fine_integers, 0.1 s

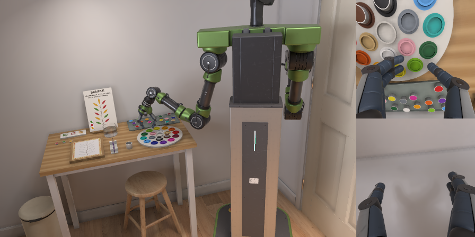R 618 -221 1156, 99 0 -13, 13 0 99, 126, tips 0 -75 146, 12 74 147, -12 74 147. L 195 677 862, 1 -5 -100, -23 97 -5, 49, tips 0 34 145, 12 -32 146, -12 -32 147. Base. Camera -1658 30 1746, 89 21 -40, 20 -98 -7
61834,-22079,115618,13034,12987,11463,12610,0,-7495,14555,1151,7369,14672,-1152,7369,14671,19469,67692,86182,3582,-31201,741,4861,0,3361,14538,1152,-3189,14639,-1151,-3231,14659,0,0,0

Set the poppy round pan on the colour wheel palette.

61837,-22100,115586,13041,12977,11468,12610,0,-7483,14560,1152,7360,14675,-1151,7360,14675,23509,73083,86169,3851,-31170,318,4877,0,3393,14551,1152,-3244,14630,-1152,-3248,14657,-1,5,2
